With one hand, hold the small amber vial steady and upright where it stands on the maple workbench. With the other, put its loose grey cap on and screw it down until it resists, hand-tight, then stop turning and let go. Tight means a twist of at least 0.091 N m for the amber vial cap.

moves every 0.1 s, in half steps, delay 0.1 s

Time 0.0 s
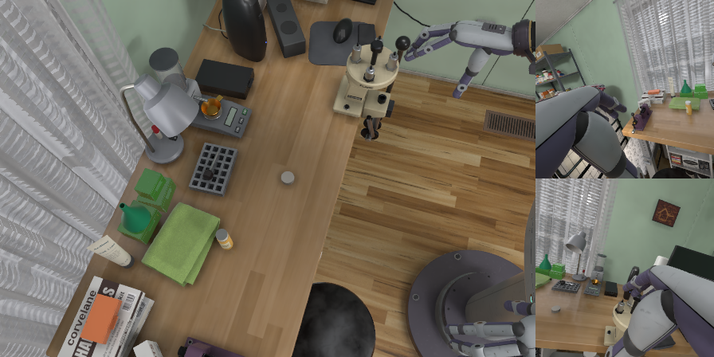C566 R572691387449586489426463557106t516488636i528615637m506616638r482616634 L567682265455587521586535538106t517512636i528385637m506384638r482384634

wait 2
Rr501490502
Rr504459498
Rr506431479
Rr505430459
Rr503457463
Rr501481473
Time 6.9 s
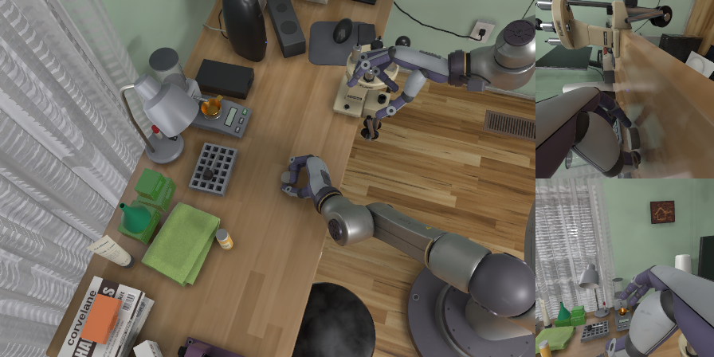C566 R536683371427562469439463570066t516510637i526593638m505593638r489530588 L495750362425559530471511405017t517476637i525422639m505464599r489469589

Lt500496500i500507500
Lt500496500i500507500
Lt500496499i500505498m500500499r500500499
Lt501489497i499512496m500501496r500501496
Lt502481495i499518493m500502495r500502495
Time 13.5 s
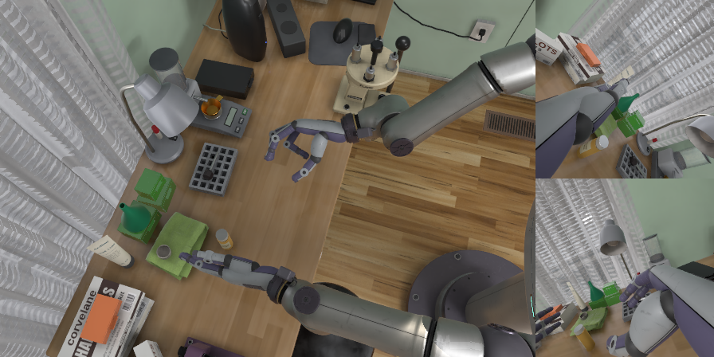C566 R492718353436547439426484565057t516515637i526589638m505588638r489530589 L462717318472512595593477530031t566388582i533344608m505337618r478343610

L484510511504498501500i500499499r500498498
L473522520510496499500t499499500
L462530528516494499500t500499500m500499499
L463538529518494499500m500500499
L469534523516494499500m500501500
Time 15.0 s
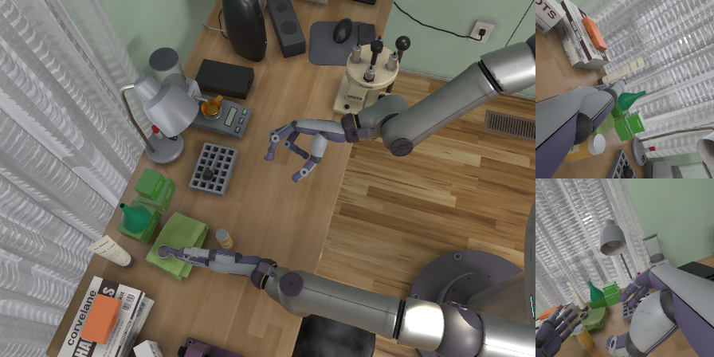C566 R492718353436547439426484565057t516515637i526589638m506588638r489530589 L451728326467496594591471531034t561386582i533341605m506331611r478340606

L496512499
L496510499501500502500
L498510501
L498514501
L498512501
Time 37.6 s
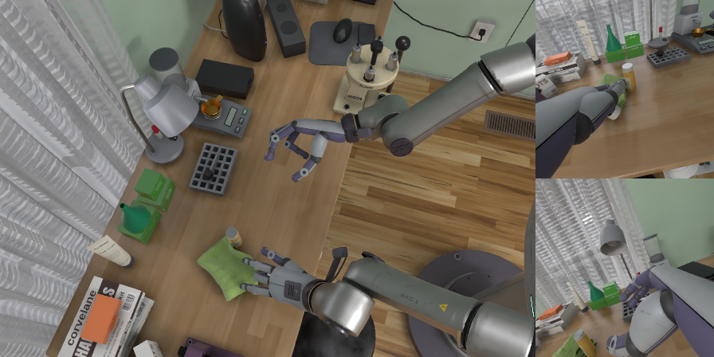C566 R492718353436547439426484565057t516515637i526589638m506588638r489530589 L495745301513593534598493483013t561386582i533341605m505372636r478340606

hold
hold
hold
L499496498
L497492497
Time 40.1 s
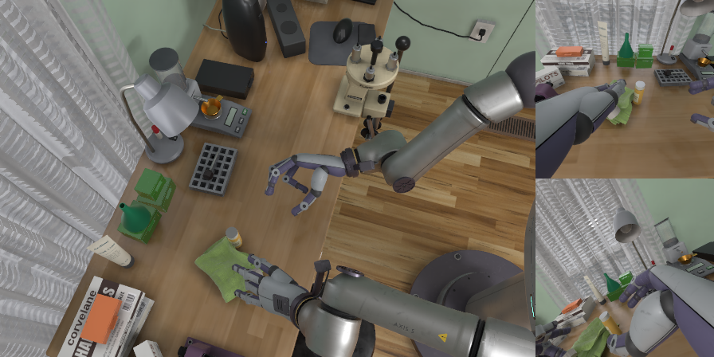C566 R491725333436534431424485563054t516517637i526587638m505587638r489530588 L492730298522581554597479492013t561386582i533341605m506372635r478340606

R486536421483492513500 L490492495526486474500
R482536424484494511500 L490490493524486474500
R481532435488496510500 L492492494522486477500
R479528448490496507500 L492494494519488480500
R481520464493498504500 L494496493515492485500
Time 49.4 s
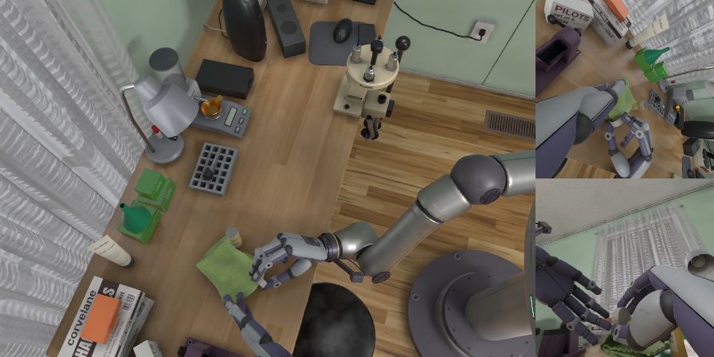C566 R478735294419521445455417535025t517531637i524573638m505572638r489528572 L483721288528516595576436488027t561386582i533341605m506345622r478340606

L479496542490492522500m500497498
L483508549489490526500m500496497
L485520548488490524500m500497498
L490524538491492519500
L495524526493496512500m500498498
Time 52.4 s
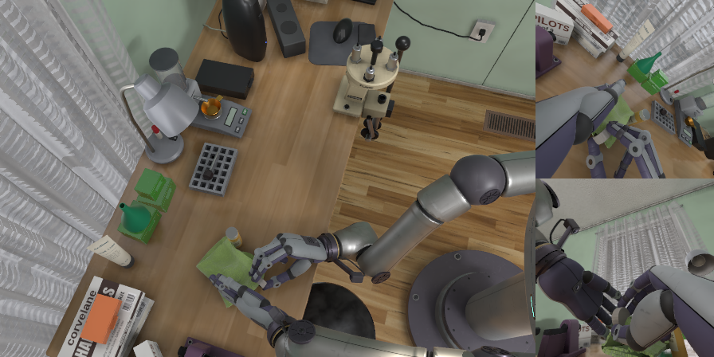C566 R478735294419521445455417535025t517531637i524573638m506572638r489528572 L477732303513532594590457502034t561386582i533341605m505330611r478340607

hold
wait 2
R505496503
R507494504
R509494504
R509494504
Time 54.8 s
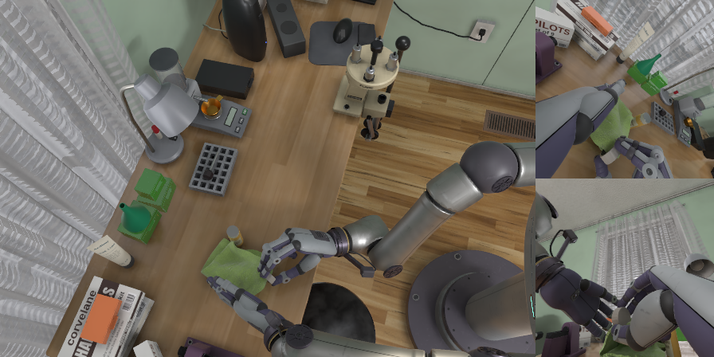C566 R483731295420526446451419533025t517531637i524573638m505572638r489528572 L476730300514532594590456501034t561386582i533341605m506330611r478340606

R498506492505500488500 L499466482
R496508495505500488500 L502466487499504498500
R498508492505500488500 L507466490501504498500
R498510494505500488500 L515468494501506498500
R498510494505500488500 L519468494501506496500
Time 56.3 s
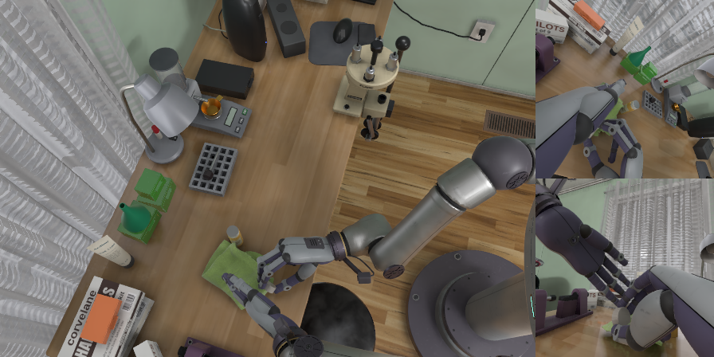C566 R482740292431553450431432524025t517531637i524573638m506572638r489528572 L486721298525529592587451492034t561386582i533341605m505330611r478340606

L499504502502502499500
L497510505504502499500
L495518506508502500500
L497522503510502499500
L496526501510502499500
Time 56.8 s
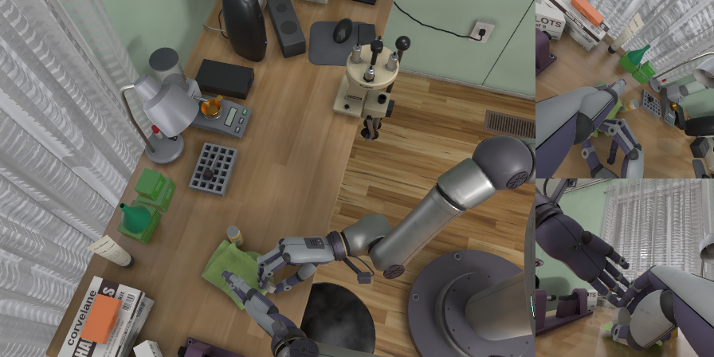C566 R482740292431553450431432524025t517531637i524573638m506572638r489528572 L485723299527525593586451489034t561386582i533341605m505330611r478340606

L498524501508502498500
L499520498506502498500
L499516498504502499500
hold
hold
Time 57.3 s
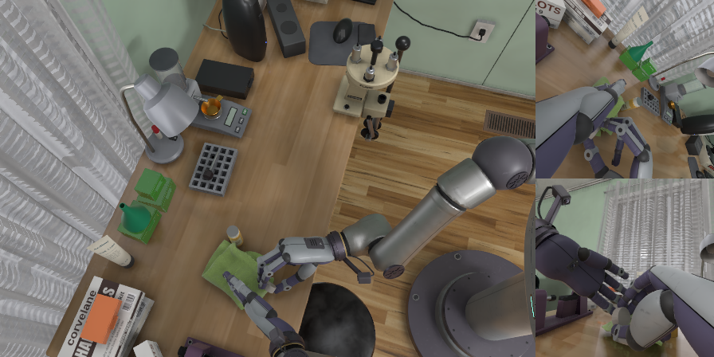C566 R482740292431553450431432524025t517531637i524573638m506572638r489528572 L485728299529520594585450484034t561386582i533341605m505330611r478340606

hold
Rt500512497i500492498r500500499 L500502500
L500504500
L500508500
L500508500
L500506500
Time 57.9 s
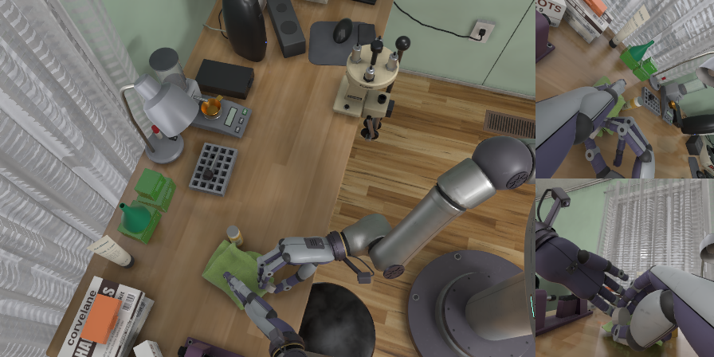C566 R482740292431553450431432524025t517531637i524572638m505572638r489528571 L485729299529520594585450484034t561386582i533341605m505330611r478340606

L500506500
L500508500
hold
hold
L500504500
hold
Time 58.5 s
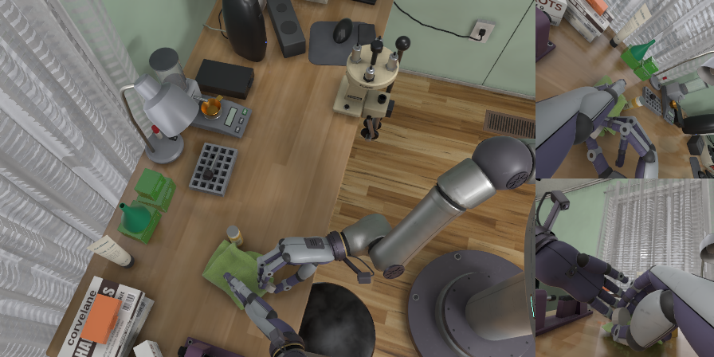C566 R482740292431553450431432524025t517531637i524572638m505572638r489528571 L485730299529520594585451484034t561386582i533341605m505330611r478340606

hold
L501502502
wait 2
L500502500
hold
Rt502518495i499490497m500491496
Rt502520494i499489496m500490496 L500504500
hold
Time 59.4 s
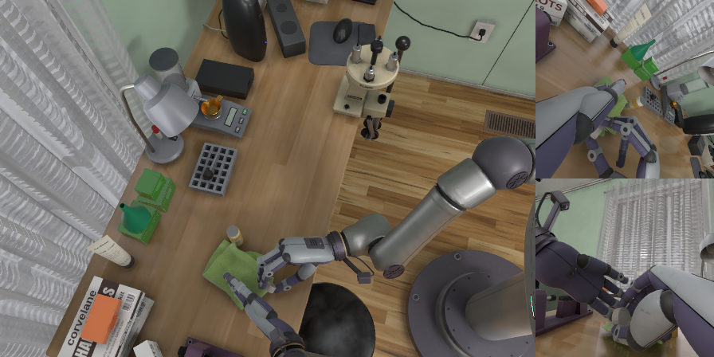C566 R482740292431553450431432524025t517531637i524572638m505572638r489528571 L485731299529520594586451484034t561386582i533341605m505330611r478340607

Rm500490496 L501504502
Ri499489497 L501504502
R502500501
hold
R504498499 L502504499
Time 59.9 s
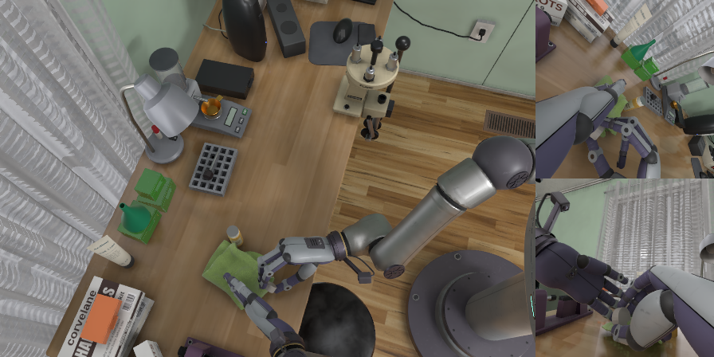C566 R482740292431553450431432524024t517531637i524572637m505572637r489528571 L485731299528520594586451485034t561386582i533341605m505330611r478341607

R504496499
R506494500 L501504502
R506494500 L501506502
R508494498
R508496500
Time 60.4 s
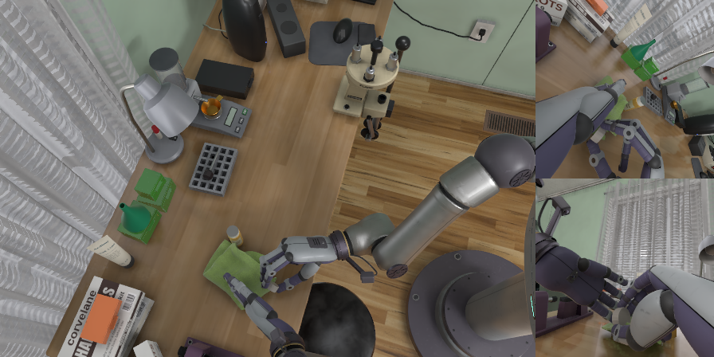C566 R483739292431553450431432524024t517531637i524572637m506572637r489528571 L485731299528521594586451485034t561386582i533341605m506330611r478341608

R508494500
R508492500
R510492499
R510492499
R510492499 L500504500
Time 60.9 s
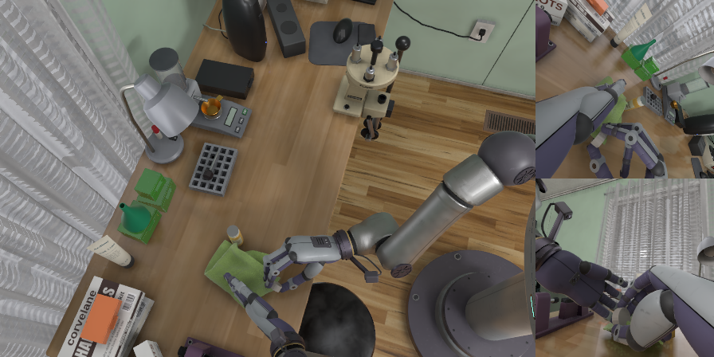C566 R485738292431553450431432524024t516531637i524572637m505572638r489528571 L485731299528520594586451485034t561386582i533341605m505330611r478344610

R508490500
R508492500
R508494498
hold
hold
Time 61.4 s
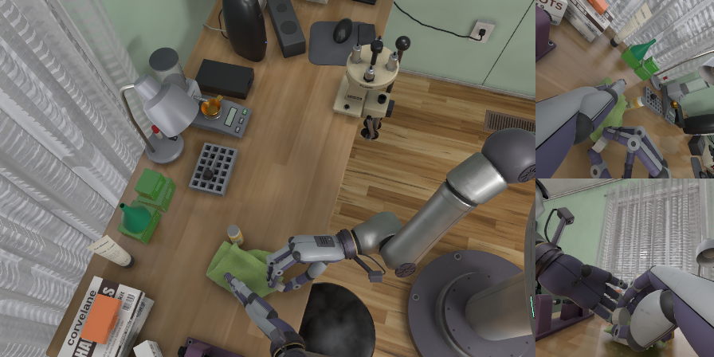C566 R487737292431553450431432524024t516531637i524572637m505572638r489528571 L485731299529520594586451485034t561386582i533341605m506330611r478344611

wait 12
Rt503520495m500489496
hold
hold
hold
hold
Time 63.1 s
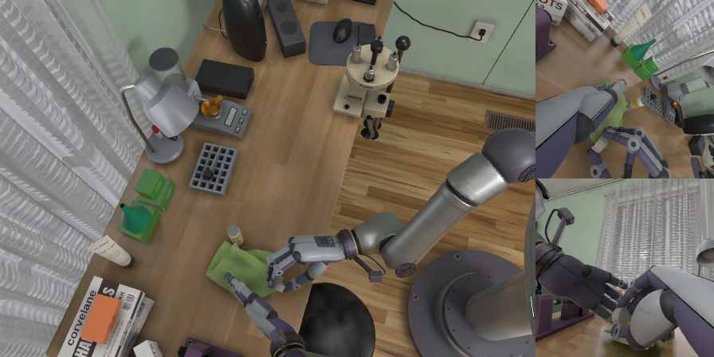C566 R487737292431553450431432524024t517531637i524572637m506572638r489528571 L485731299529520594586451485034t561386582i533341605m505330611r478344611

hold
hold
hold
hold
hold
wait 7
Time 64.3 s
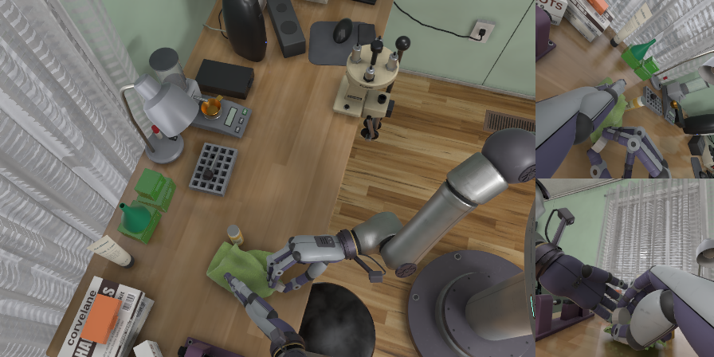C566 R487737292431553450431432524024t517531637i524572637m506572638r489528571 L485731299529520594586451485034t561386582i533341605m505330611r478344611

hold
hold
hold
hold
hold
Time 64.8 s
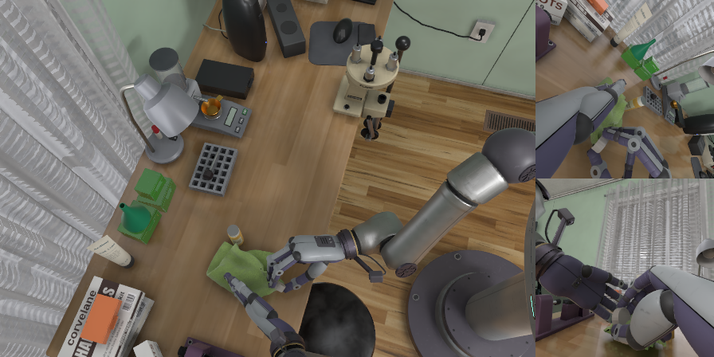C566 R487737292431553450431432524024t517531637i524572637m506572638r489528571 L485731299529520594586451484034t561386582i533341605m505330611r478344611

hold
R502498499500502500500
R500498500499510498500
R498498499501518496500
R498500499502524493500
R499502496502528491500
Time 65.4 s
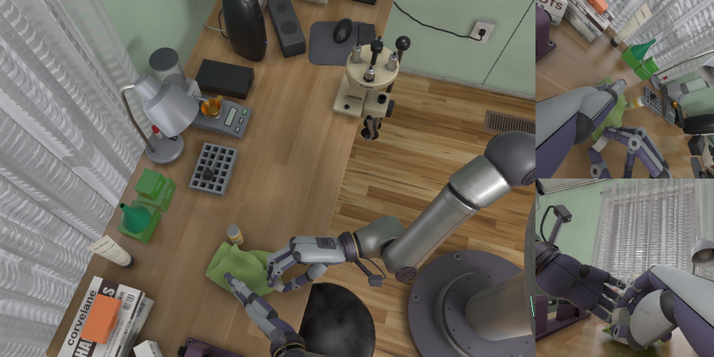C566 R487737292429554455431433529024t517531637i524572637m505572638r489528571 L485731299529520594586451484034t561386582i533341605m506330611r478344610

R499502498502532491500
R498502499502532491500
R498502501502532491500
R499504502502530491500 L500504500
R499502502502530491500
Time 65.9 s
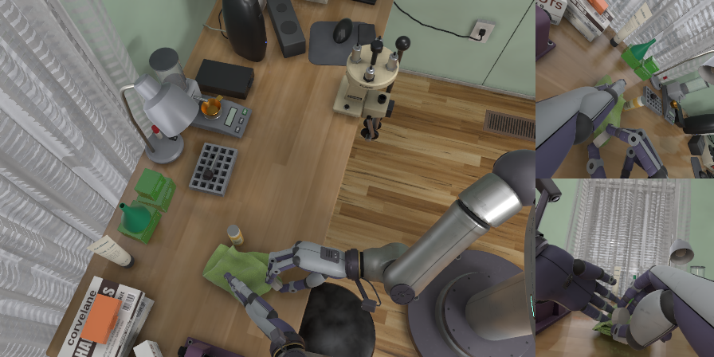C566 R486737293424559474436438546024t517531637i524572637m506572638r489528571 L485731299529520594586451484034t561386582i533341605m505330611r478343610

R500502506502530491500
R501504504500528492500
R501502504500522494500
R501502504501512496500
hold
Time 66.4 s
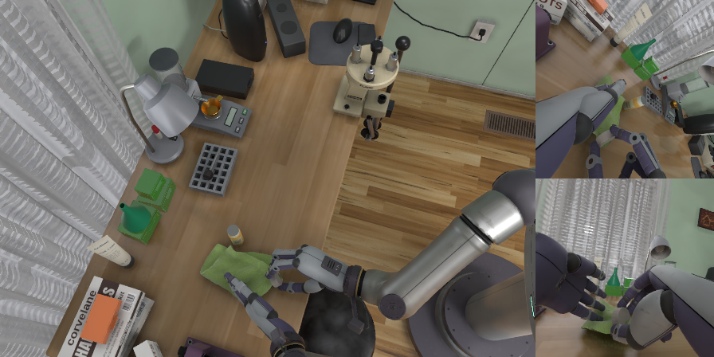C566 R486739295425566496447442562024t518531637i524572637m506572638r489528571 L485731299529520594586451484034t561386582i533341605m506330611r478343610

hold
hold
hold
R504498501
R507496502
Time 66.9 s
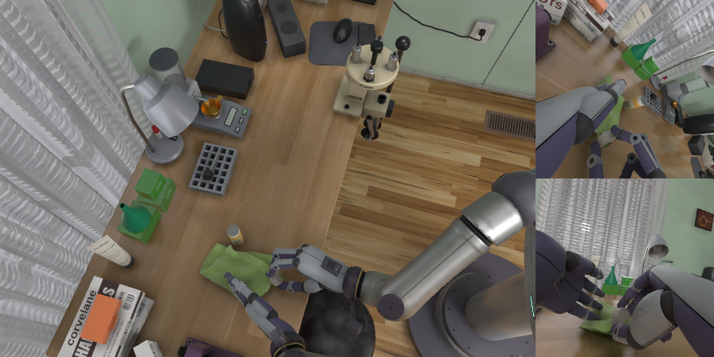C566 R486739295425566498447443563024t518531637i524572637m505571638r489528571 L485731299529520594586451484034t561386582i533341605m505330611r478343610

R509494502
R509496504
R509496504t501521493
R509496502
R509496502
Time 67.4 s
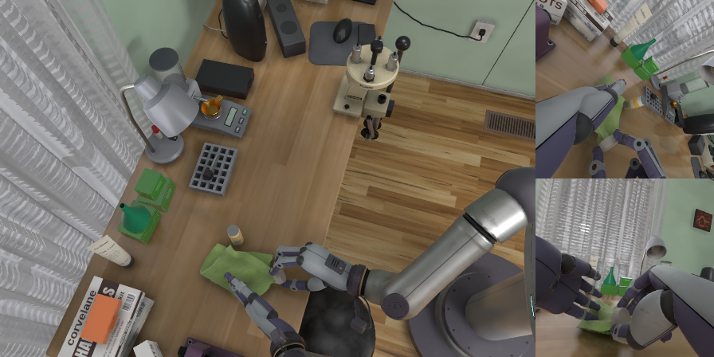C566 R488738296425566498447443563024t518531637i524572637m506571638r489528571 L485731299529520594586451484034t561386582i533341605m505330611r478343610

R509494504
R509494504
R511496501t500520494
R509498502
R509498502
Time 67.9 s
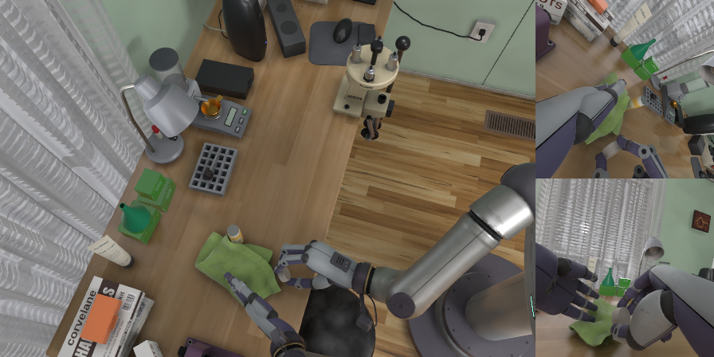C566 R491736297425566498447443563024t518531637i524572637m506571638r489528571 L485731299529520594586451484034t561386582i533341605m506330611r478343610

R509496504
R507496502
R502498501
hold
hold
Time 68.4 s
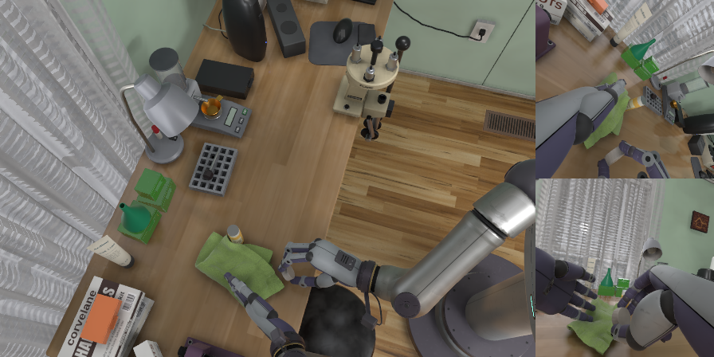C566 R493736297425566498447443563024t517531637i524572637m506572638r489528571 L485731299529520594586451484034t561386582i533341605m505330611r478343610

R501500504502496499500 L497504497
R502498508505488496500 L496502495500498500500
R501496512507478494500 L496502495500496500500
R500494515508472493500 L496502493500496500500
R501496516508470493500 L494502495
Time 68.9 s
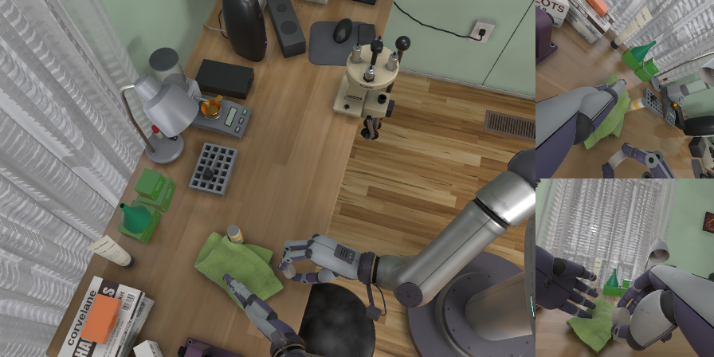C566 R493735299428568492439442554024t517531637i524572637m506572638r489528571 L484731298527520594586452485034t561386582i533341605m505330611r478342609

R501496516508468493500 L494502495500496500500
R500498515508468491500 L493504498
R500500515510470491500 L493502496498496501500
R498500515510470493500 L491502498
R498500513510468493500 L492502500
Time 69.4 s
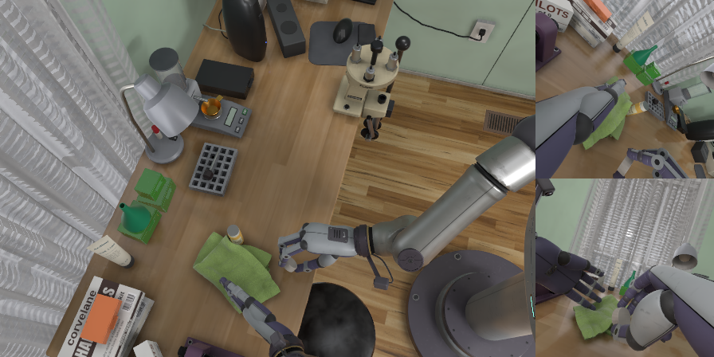C566 R494735303437575479423443529024t517531637i524572637m506572638r489528571 L483732297524521595588453488034t561386582i533341605m505330611r478342609

R498502513510468493500 L492504500500498500500
R497500511512470492500 L494502500
R495502512514470492500 L492502500500498500500
R495502512514470492500 L492502500500496500500
R496502509517472493500 L492502502
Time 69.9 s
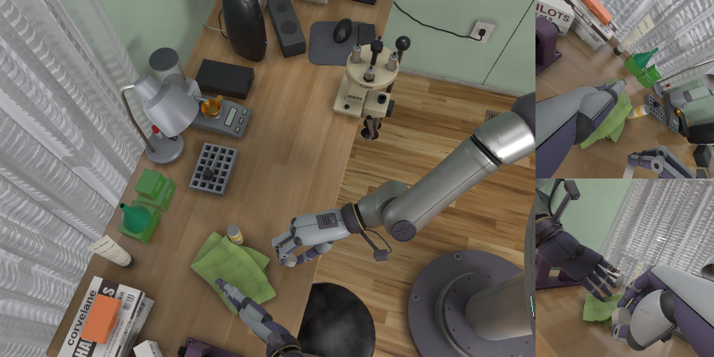C566 R493736306450582472415447498024t517531637i524572637m506572638r489528571 L480732298523522595588454490034t561386582i533341605m506330611r478342609

R496504509519474493500 L492502502
R494506508519476493500 L492504502
R494506508521476492500 L492502502500498500500
R495506506523476491500 L492504502
R495506506525478493500 L492502502500498500500
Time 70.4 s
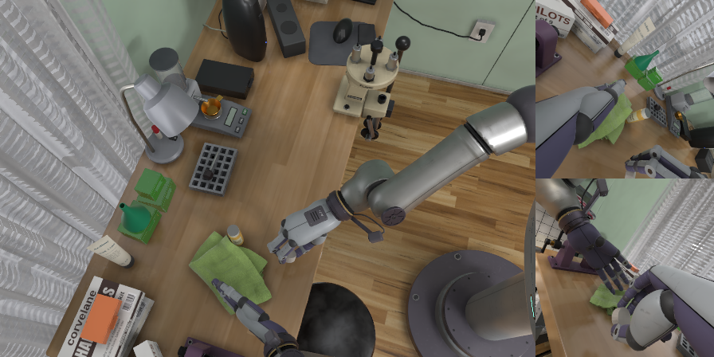C566 R493737308463590478415457469024t517531637i524572637m506572638r489528571 L478732298521522595589455491034t561386582i533341605m506330611r478342608

R495510504525480493500 L492504502
R495510504527482492500 L492502502
R496512501527484492500 L492502502500498500500
R497512503527484494500 L493502504
R495516504529486494500 L493504504
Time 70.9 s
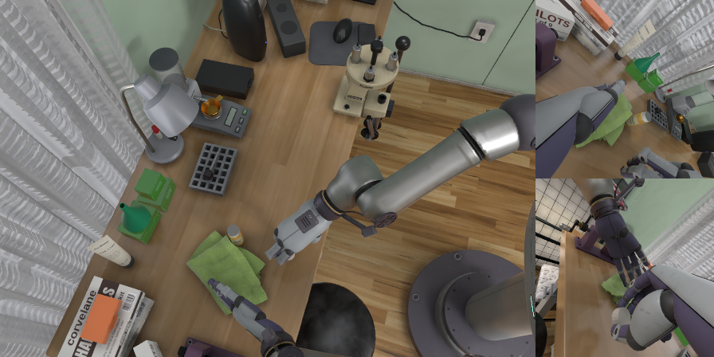C566 R492740310472596495420474445024t517531637i524572637m505572638r489528571 L476732299519523595589455493034t561386582i533341605m505330611r478342608

R494516502529488494500 L493504504
R496518501525490493500t499520494i500490497m500489495 L492502502
R495520504519494494500 L492502502500498500500
R496522501512498497500 L493504504
R498520499 L495502504
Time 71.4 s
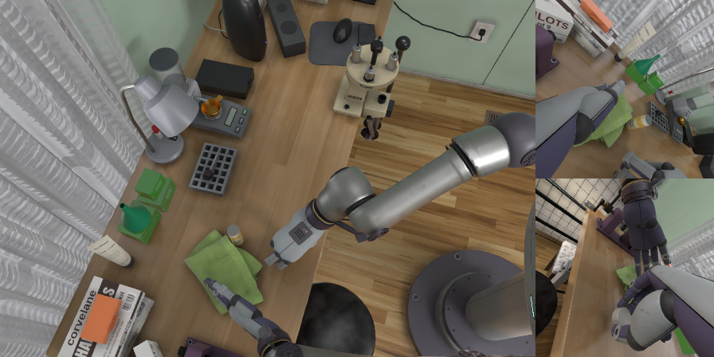C566 R491745311477596515425492434024t516531637i524572637m506572638r489528571 L474732299518524596590456494034t561386582i533341605m505330611r478341608

R498514501499500498500
hold
hold
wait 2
R500504500t502520494
R500508500
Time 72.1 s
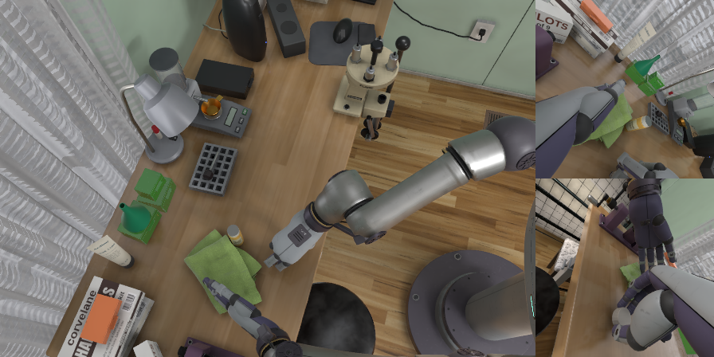C566 R491748311478596515425493434024t516531637i524572637m506572638r489528571 L474732300517524596590456494034t561386582i533341605m506330611r478341608

R500510500
R500508500
R500506500
R500506500
hold
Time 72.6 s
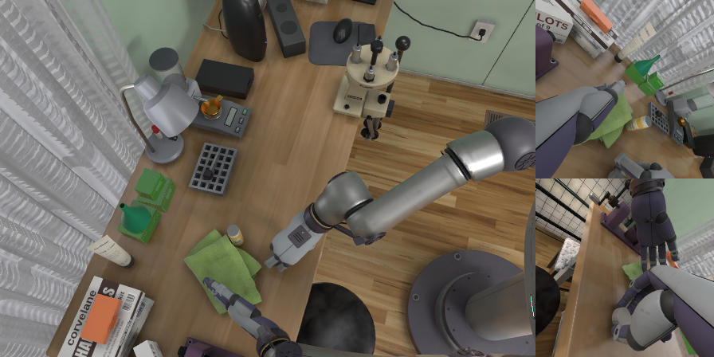C566 R491749311478596515425493434024t516531637i524572637m505572638r489528571 L474732300517524596590456494034t561386582i533341605m506330611r478341608

R500500500 L500500500500500500500
hold
hold
hold
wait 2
Rt501516496i500492498m500491496 L494502500502498499500
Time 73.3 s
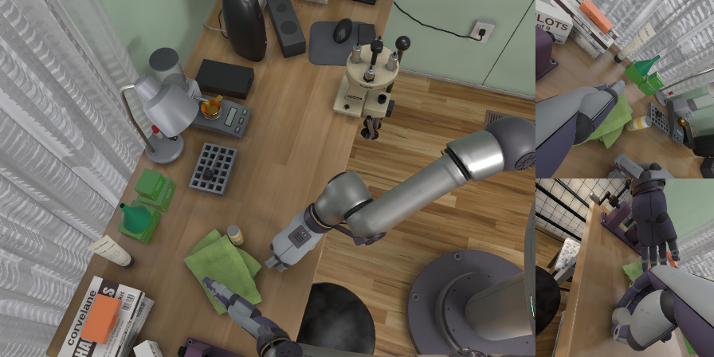C566 R491749311478596515425493434024t516531637i524572637m506572638r489528571 L474732300517524596590456495034t561386582i533341605m506330611r478341608

Rt501506499i500497500m500497499 L488504501502496501500
Rt500499500i500501500m500501500 L486504502501494504500
Rt500499500i500501500m500501500 L485504504501494504500
Rt500498500i500502500m500502500 L485504504503494503500
R498498501t500498500i500502500m500502500 L487504504503492503500
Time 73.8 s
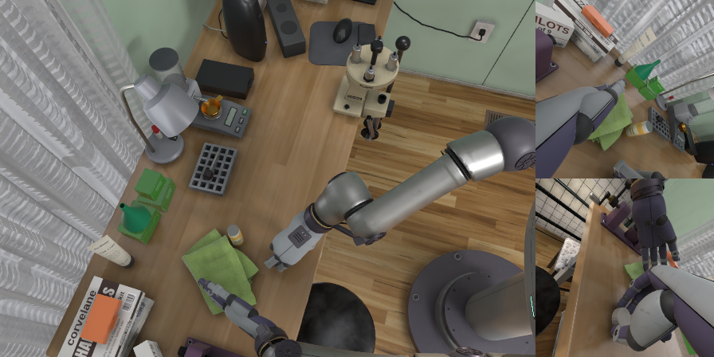C566 R491749311478596515425493434028t516529637i524574638m505574638r489528571 L471733300513523596591459497034t561386582i533341605m505330611r478341608

R499488502499502502500t500494500i500505500m500505500r500500502 L487504504503492503500
R499474504495504504500t500489500i501511500m500510500r500501509 L487504506504492505500
R498464509485512504500t500485500i501515500m500514500r500501510 L488506508504492505500
R498464513476520503500m500512500r500502510 L488504508503492503500
R497468518471526502500r500502509 L488504508503494503500
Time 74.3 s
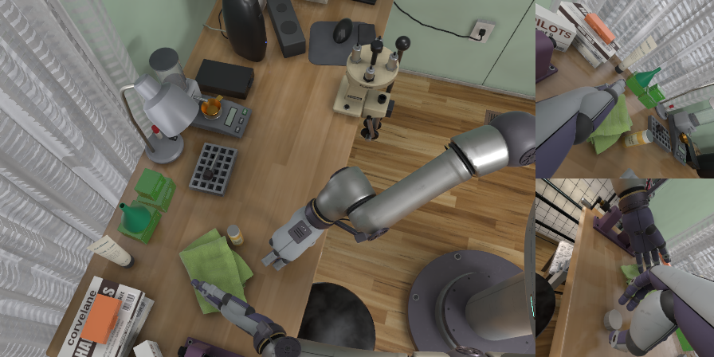C566 R491745312477597511422488438048t516519637i525584638m506584638r489528578 L467734301505521598593463503034t561386582i533341605m506330611r478341608

R495472520471526502500r500502507 L488504508503494503500
R493476521471524502500r500501505 L486504508505492503500
R494482523469524501500 L486504510503492503500
R494484523469524501500 L486506510503494503500
R492486523469524501500 L486504510503496503500
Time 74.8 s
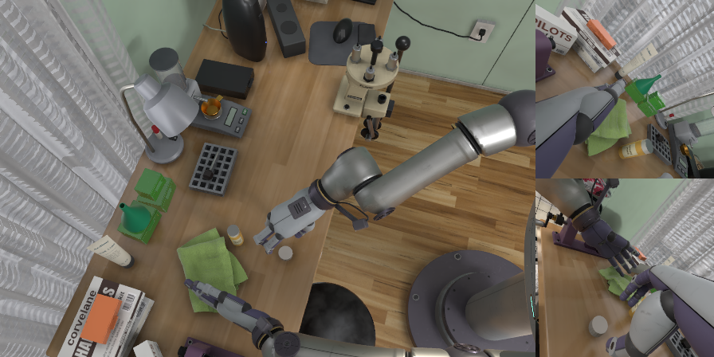C566 R489737317475596490411473463062t516512637i526591638m505591638r489530588 L463734303498519598594467508034t561386582i533341605m506330611r478341607

R492488523468524499500 L486504508503496503500
R493492525468522499500 L488504508502496501500
R492492523468522499500 L491502505
R489492526466522499500
R488494524466520499500 L500502500
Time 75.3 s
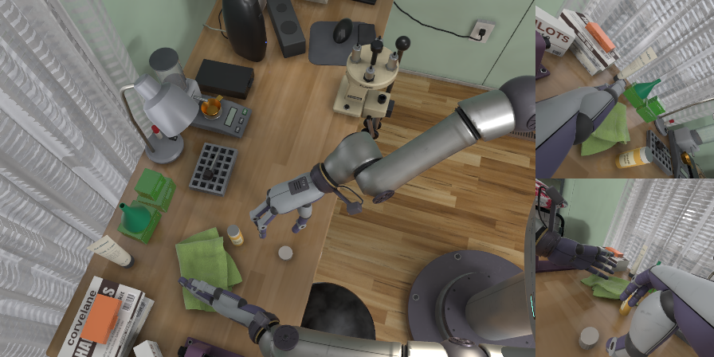C566 R487734322472590467406467492062t516512637i526591638m505591638r489530588 L460735305494518598594469511034t561386582i533341605m506330611r478340607

R488496524466518499500
R488496524466518499500
R488496522465518500500
R486500523465518500500
R486502523465518500500
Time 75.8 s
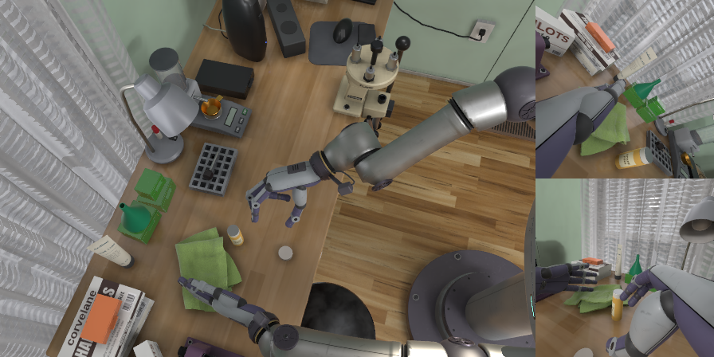C566 R484732328464576446407470519062t516512637i526591638m505591638r489530588 L460735305494517598594469511034t561386582i533341605m505330611r478340607

R486502523465516500500
R483502521463514500500
R483506521463514500500
R483508520463512500500
R480512518463512500500
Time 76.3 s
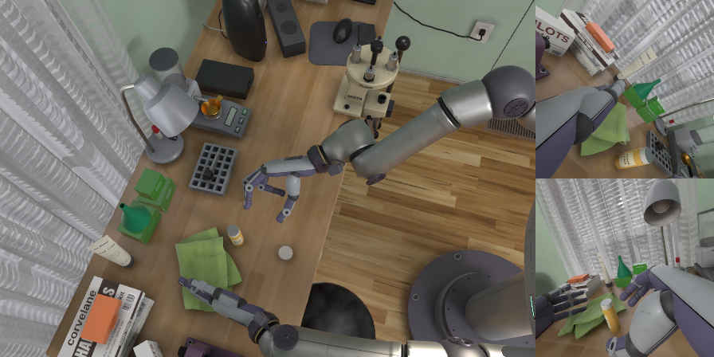C566 R479732333456554429411481541062t516512637i526591638m506591638r489530588 L460735305494517598594469511034t561386582i533341605m506330611r478340607

R478518517463512500500
R479522514463510500500
R480526510466508499500
R480530504477506500500
R484528501490502501500
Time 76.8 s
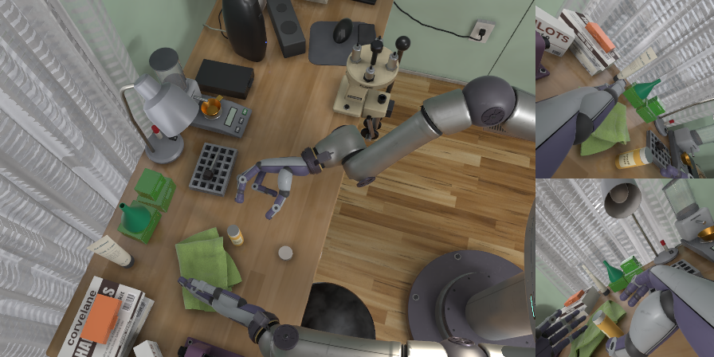C566 R474735336449528419415498553062t516512637i526591638m505591638r489530588 L460735306494517598594469511034t561386582i533341605m505330611r478340607

R492520500
R498506499
hold
hold
L493502506502498501500
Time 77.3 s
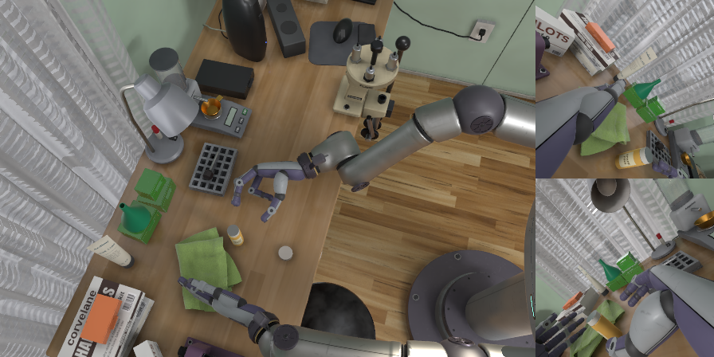C566 R471739336448524418416500554062t516512637i526591638m505591638r489530588 L460735305494517598594469511034t561386582i533341605m505330611r478340607

L487504512503496503500
L485506519503494503500
L485506521503492503500
L486506523503492503500
L486506525504492505500
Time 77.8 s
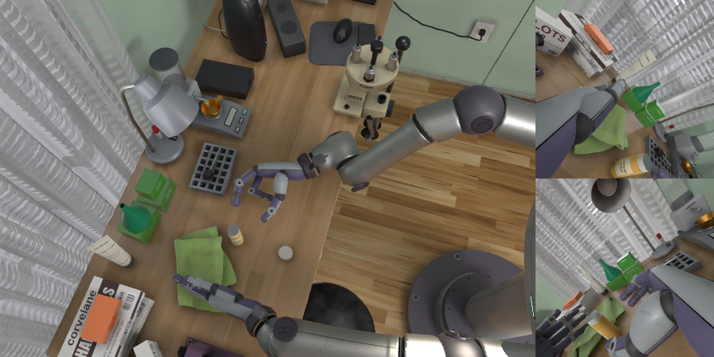C566 R471739336448524418416500554062t516512637i526591638m505591638r489530588 L457735308490516598595472514034t561386582i533341605m506330611r478340606

L489506526504492505500
L489508526504492505500
L491506526504494505500
L491506527503494503500
L491506527503494503500
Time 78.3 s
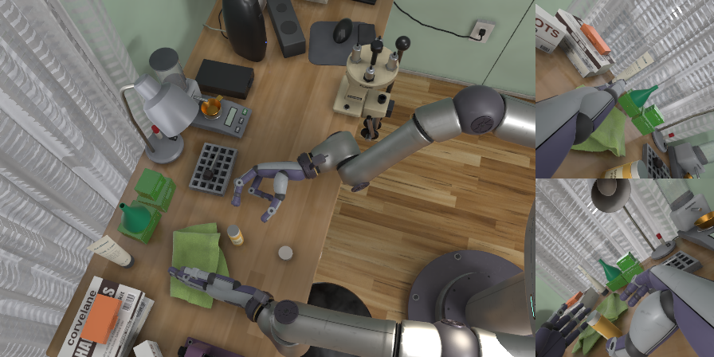C566 R471739336448524418416500554062t516512637i526591638m506591638r489530588 L453736315481513597595478522034t561386582i533341605m505330611r478339606

L493504527503494503500
L493506527503496503500
L495504524502496501500
L496504516
hold
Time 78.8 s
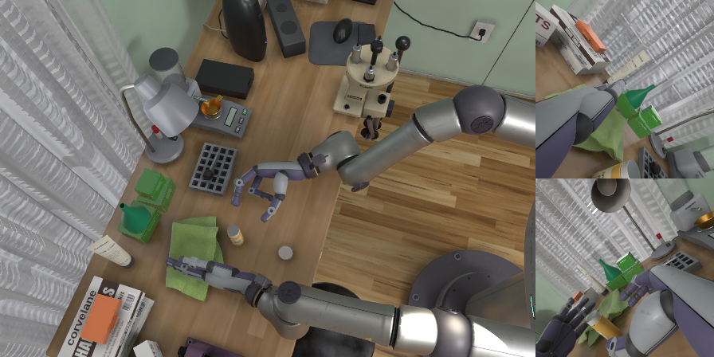C566 R471739336448524418416500554062t516512637i526591638m506591638r489530588 L451737321475512596595481527034t561386582i533341605m505330611r478339605

hold
hold
L502494501
L506484500
L512472499
